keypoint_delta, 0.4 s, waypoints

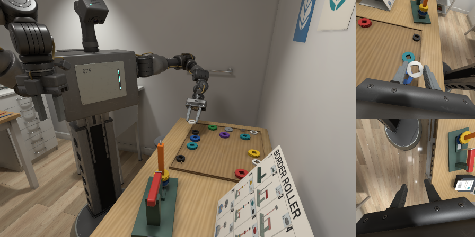R -363 224 528, 0 100 0, 100 0 -7, 45. L 81 429 976, -25 68 -68, -94 0 35, 40. Camera 1377, 0 40 92, 100 -1 0

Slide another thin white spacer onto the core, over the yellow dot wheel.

R500500500 L453447362506499498486499502
